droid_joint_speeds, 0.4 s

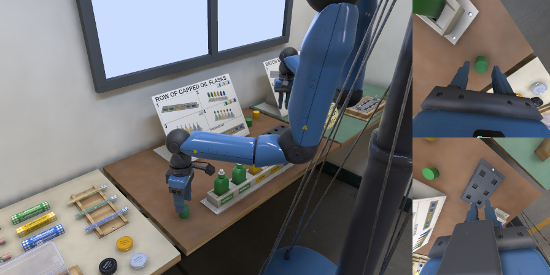R joints 35 -13 120 0 -107 32, 300 -370 147, 0 0 -100, -92 -40 0, 19. L joints 13 -2 92 0 -90 -1, 414 296 54, 0 0 -100, -22 97 0, 51. Torso joints 831. Base. Camera -23 905 710, 43 -76 -49, -87 -48 -2

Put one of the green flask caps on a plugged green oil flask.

[0.00, 0.00, 0.00, 0.00, 0.00, 0.00, 0.80, 0.00, 0.02, -0.20, 0.00, 0.17, 0.00, 0.54, 0.000, 0.000, 0.000, 0.000]
